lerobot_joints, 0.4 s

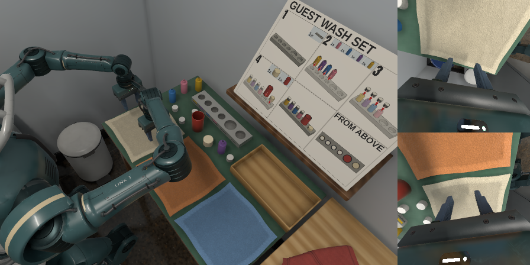R joints 100 22 -108 87 -80 76 -19, 496 -80 72, 0 0 -100, -99 16 0, 50. L joints 88 24 -91 77 89 -88 -46, 538 107 76, 0 -1 -100, -99 16 0, 50. Torso joints 280. Base. Camera 111 -578 939, 47 35 -81, 64 -77 4
{"right_j1.pos": 99.6, "right_j2.pos": 22.3, "right_j3.pos": -108.0, "right_j4.pos": 86.6, "right_j5.pos": -79.7, "right_j6.pos": 76.3, "right_j7.pos": -19.3, "right_grip.pos": 46, "left_j1.pos": 88.4, "left_j2.pos": 23.9, "left_j3.pos": -91.2, "left_j4.pos": 76.9, "left_j5.pos": 89.1, "left_j6.pos": -87.5, "left_j7.pos": -46.3, "left_grip.pos": 46, "t1.pos": 279.7, "forward.pos": 0.0, "left.pos": 0.0, "turn_left.pos": 0.0}

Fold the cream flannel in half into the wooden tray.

{"right_j1.pos": 99.4, "right_j2.pos": 21.0, "right_j3.pos": -108.7, "right_j4.pos": 86.0, "right_j5.pos": -79.5, "right_j6.pos": 75.3, "right_j7.pos": -15.2, "right_grip.pos": 46, "left_j1.pos": 87.9, "left_j2.pos": 23.4, "left_j3.pos": -91.2, "left_j4.pos": 75.8, "left_j5.pos": 88.8, "left_j6.pos": -87.3, "left_j7.pos": -50.6, "left_grip.pos": 46, "t1.pos": 279.4, "forward.pos": 0.0, "left.pos": 0.0, "turn_left.pos": 0.0}
